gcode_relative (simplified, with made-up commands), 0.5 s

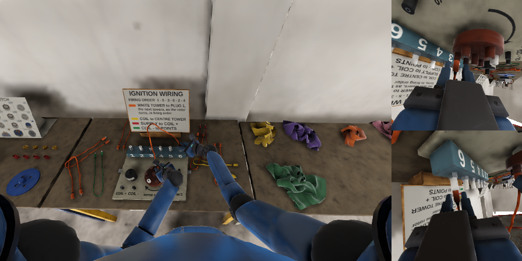R 603 94 115, 45 75 -48, -86 51 0, 23. L 466 209 98, 53 52 -67, -70 72 0, 30. Base. Head 0 52. Camera 107 1 912, 61 0 -79, 0 -100 0

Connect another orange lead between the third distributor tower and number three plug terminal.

T1 G91 G1 X-19.5 Y-34.0 Z24.3
T2 G91 G1 X-35.8 Y-35.6 Z100.7
